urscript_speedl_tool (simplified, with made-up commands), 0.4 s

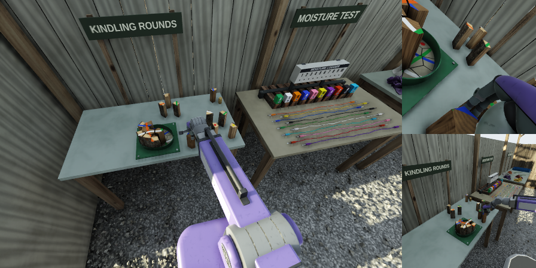R -58 756 628, 0 100 0, -29 0 96, 36, tips 15 19 122, 24 72 123, 6 70 122, -8 29 69, -16 31 59. Base. Head -12 50. Camera 874, 0 77 64, 100 0 0

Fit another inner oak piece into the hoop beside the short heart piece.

speedl(in_tool([0.000, 0.002, -0.011, -0.02, -0.01, -0.13]), a=5)
rq_move(196)
set_thumb([0.000, 0.000, 0.000])
set_index([0.000, 0.000, 0.000])
set_middle([0.000, 0.000, 0.000])
set_ring([0.000, 0.000, -0.009])
set_little([-0.001, -0.001, -0.006])
set_base([0.000, 0.000, 0.000])
set_head([0.00, 0.00])
